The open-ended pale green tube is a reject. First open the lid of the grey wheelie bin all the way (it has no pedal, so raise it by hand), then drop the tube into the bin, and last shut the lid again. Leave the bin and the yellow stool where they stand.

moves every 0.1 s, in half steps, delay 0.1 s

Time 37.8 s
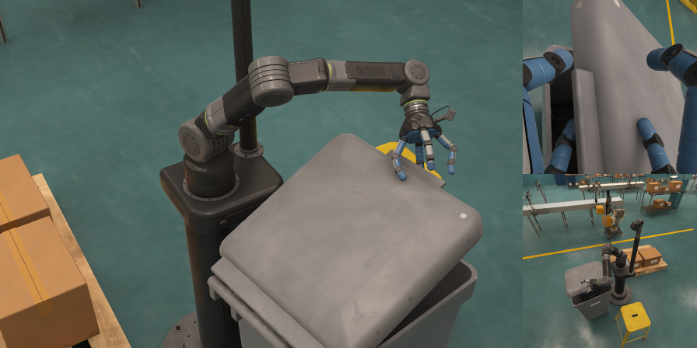C538 R592785602508554416400506495098t500443646i557500647m500557647r442500647e500735631

R532638528478492522500
R525632523478492522500r509500499
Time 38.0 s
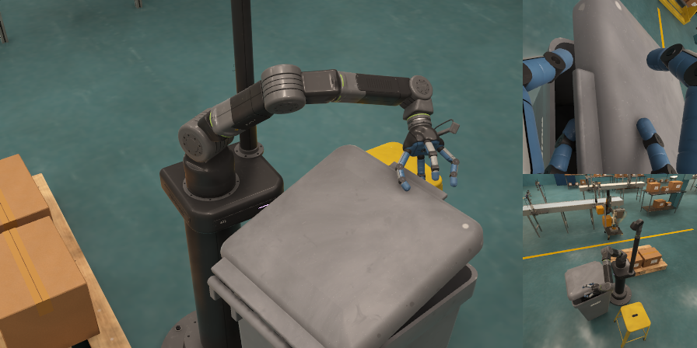C538 R595796605506549413400499492098t500443646i557500647m500557647r442500647e507741632

R519614517483494519500r509500499
R513594513486496515500
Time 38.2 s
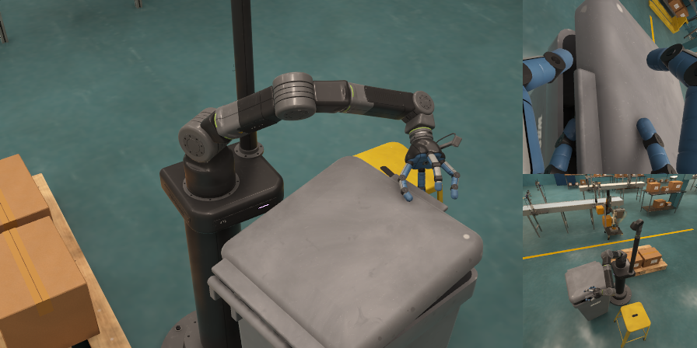C538 R598807607505544410401493490098t500443646i557500647m500557647r442500647e514747634

R508570508489498512500r509500499
R507552506492498508500r509500500
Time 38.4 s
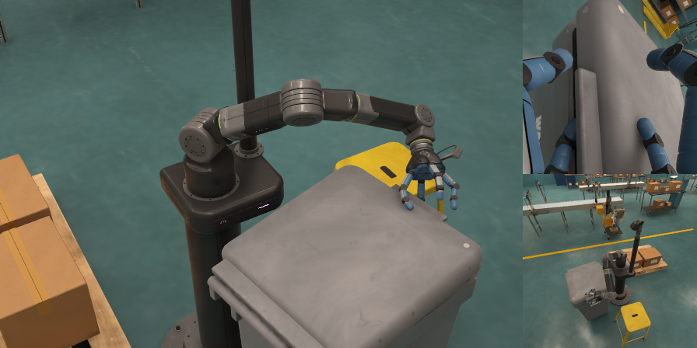C538 R599815608505540409401487489098t500443646i557500647m500557647r443500647e518753635

R505536503494498507500
R503526503
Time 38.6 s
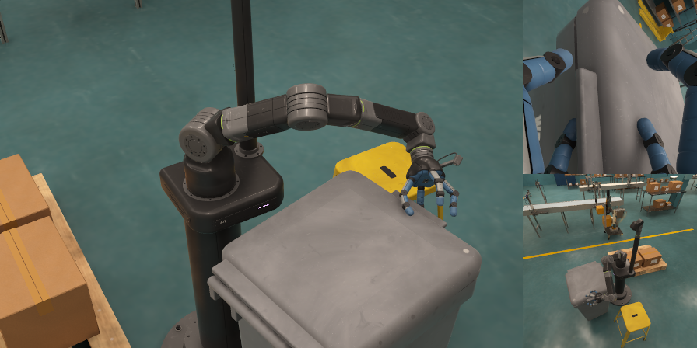C538 R599820608504538407402484490098t500443646i557500647m500557647r443500646e521756636

R501522502499500504500
R501520502
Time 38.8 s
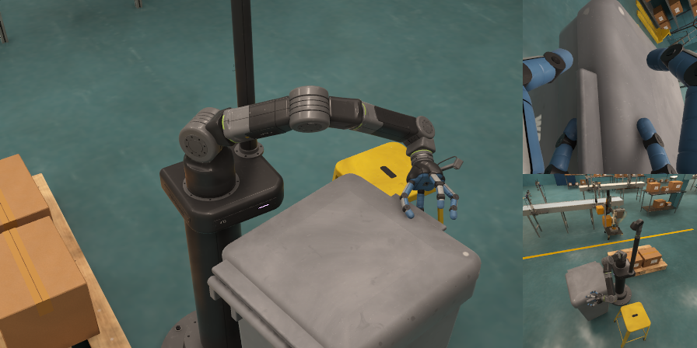C538 R600823609504537407402483489098t500443646i557500647m500557647r443500647e522758637

R502520500500500502500
R500520500498500501500
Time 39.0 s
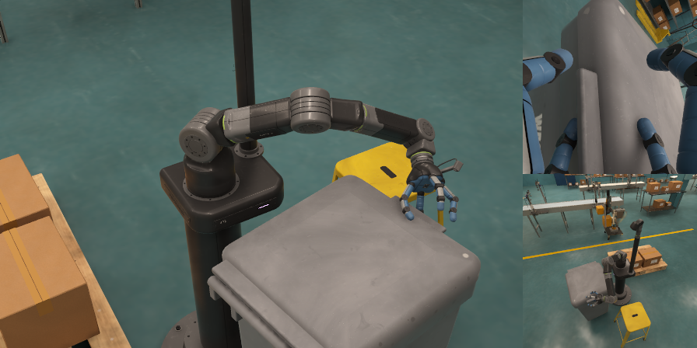C538 R600825609503537407402482489098t500443646i557500647m500557647r444500647e522759637

R500514500r508500499
hold
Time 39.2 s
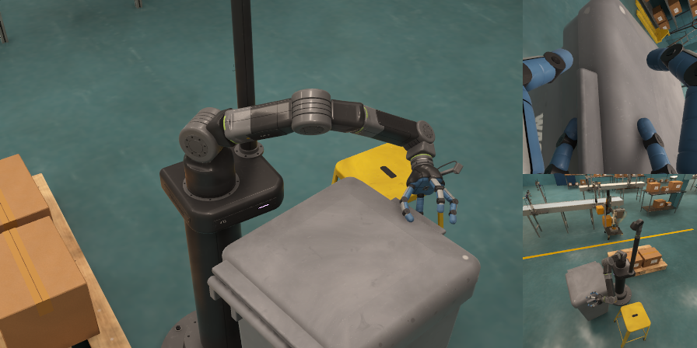C538 R600826609503536407402481489098t500443646i557500647m500557647r444500647e523760637

hold
hold
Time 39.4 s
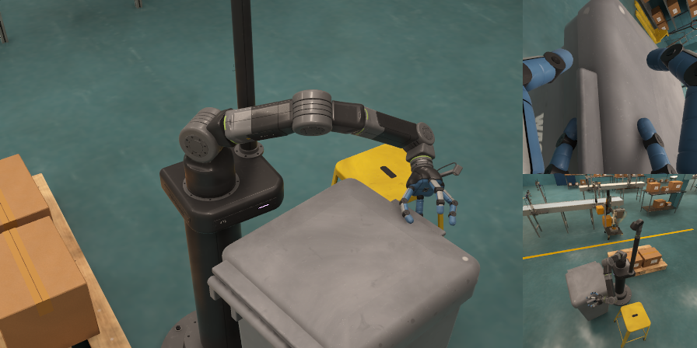C538 R600827609503536407402481490098t500443646i557500647m500557647r444500647e523761637

R508498518500494500500t500497500i503500500m500503499r505500499
R518498537502486500500t500492500i509500500m500508499r498499500
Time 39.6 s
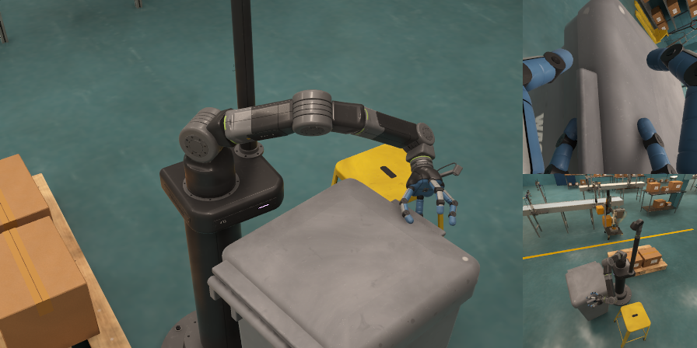C538 R600827609503536407402481490098t500443646i557500647m500557647r444500647e523761637

R529494560501476502500t500486500i514500500m500513499r490499500
R532490572501472502500t500483500i517500500m500517500r479500501
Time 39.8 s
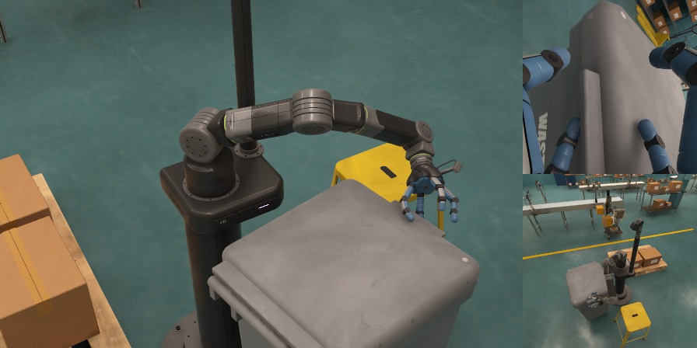C538 R602827612507536407403481485107t500438647i561500647m500561647r445500646e524761638

R531474569500472502500t500485500i518500500m500519500r476500500e496482516
R526454562500476500500t500483500i517500500m500517500r478500500
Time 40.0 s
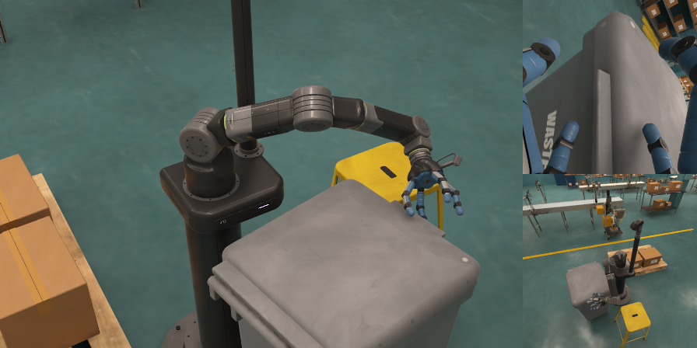C538 R604826618514536408405480478129t500427647i572500647m500572647r432500647e524760640

R520424552500478500500t500489500r486500499
R517400547500480500500t500494500
